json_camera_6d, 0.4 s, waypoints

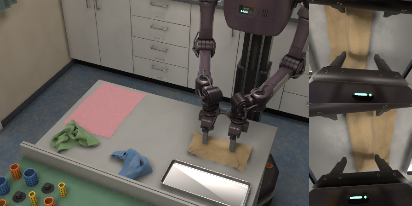R 233 135 1735, 1 78 62, -38 58 -72, 88. L 340 162 1699, 2 77 63, 39 -59 71, 88. Base. Camera 2069, -1 -78 -62
{"right": {"position": [0.233, 0.135, 1.735], "rotation": [0.924, 0.230, -0.304, -0.381, 0.580, -0.720], "gripper": 0.088}, "left": {"position": [0.340, 0.162, 1.699], "rotation": [-0.922, -0.233, 0.309, 0.387, -0.590, 0.709], "gripper": 0.088}, "base": [0.000, 0.000, 0.000]}

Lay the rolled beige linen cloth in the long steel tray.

{"right": {"position": [0.233, 0.139, 1.739], "rotation": [0.924, 0.230, -0.304, -0.381, 0.581, -0.719], "gripper": 0.088}, "left": {"position": [0.339, 0.166, 1.703], "rotation": [-0.922, -0.234, 0.309, 0.387, -0.584, 0.713], "gripper": 0.088}, "base": [0.000, 0.000, 0.000]}
